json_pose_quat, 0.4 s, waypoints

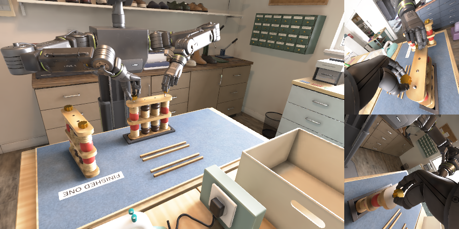R 427 -74 218, 13 19 -97, -50 86 10, 18, tips 13 22 104, 22 51 105, 4 55 104, -8 36 47, -18 35 42. L 445 71 236, -9 -14 -99, -65 76 -5, 20, tips 11 -21 104, 19 -54 105, 4 -52 105, -8 -36 47, -18 -35 43. Base. Camera 1161 -347 526, -75 48 -45, 51 86 5
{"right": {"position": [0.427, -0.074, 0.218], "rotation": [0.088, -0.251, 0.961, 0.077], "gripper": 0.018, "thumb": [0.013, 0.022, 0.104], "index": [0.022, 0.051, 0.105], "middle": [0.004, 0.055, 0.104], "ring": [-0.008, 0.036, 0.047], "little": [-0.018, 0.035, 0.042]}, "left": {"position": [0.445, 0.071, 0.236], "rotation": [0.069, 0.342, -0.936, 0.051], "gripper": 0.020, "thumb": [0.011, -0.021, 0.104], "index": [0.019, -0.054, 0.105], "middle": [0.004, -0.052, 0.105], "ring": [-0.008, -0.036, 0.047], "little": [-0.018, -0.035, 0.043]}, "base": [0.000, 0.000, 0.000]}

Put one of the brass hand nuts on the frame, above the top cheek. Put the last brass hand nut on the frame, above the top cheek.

{"right": {"gripper": 0.003, "thumb": [0.017, 0.051, 0.092], "index": [0.018, 0.036, 0.099], "middle": [0.004, 0.042, 0.099], "ring": [-0.009, 0.036, 0.047]}, "left": {"position": [0.434, 0.074, 0.233], "rotation": [0.064, 0.342, -0.936, 0.049], "gripper": 0.004, "thumb": [0.014, -0.049, 0.093], "index": [0.018, -0.038, 0.099], "middle": [0.005, -0.039, 0.098], "ring": [-0.008, -0.035, 0.048], "little": [-0.018, -0.034, 0.043]}}
